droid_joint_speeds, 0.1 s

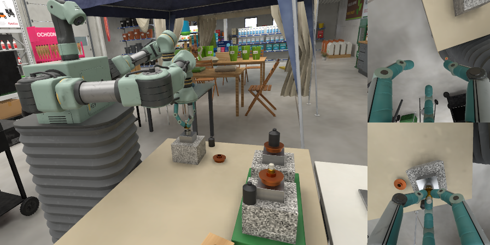R joints 90 4 -83 94 -131 121 105, 436 66 153, -1 0 -100, -56 83 0, 8, tips 0 -12 146, 11 6 146, -10 6 146. L joints 118 69 -96 134 -110 120 -64, 323 308 234, 0 0 -100, 0 -100 0, 69, tips 0 43 147, 37 -22 147, -37 -21 147. Torso joints 390. Base. Camera 620 -831 476, -20 92 -33, 98 19 -8

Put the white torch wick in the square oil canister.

[-0.02, 0.00, -0.01, -0.01, -0.01, -0.02, 0.00, 1.00, 0.000, -0.060, 0.030, 0.080, 0.050, 0.050, -0.080, 0.050, 0.050, 0.00, 0.00, 0.00, 0.00, 0.00, 0.00, 0.00, 0.51, 0.000, 0.000, 0.000, 0.000, 0.000, 0.000, 0.000, 0.000, 0.000, 0.000, 0.000, 0.000, 0.00]
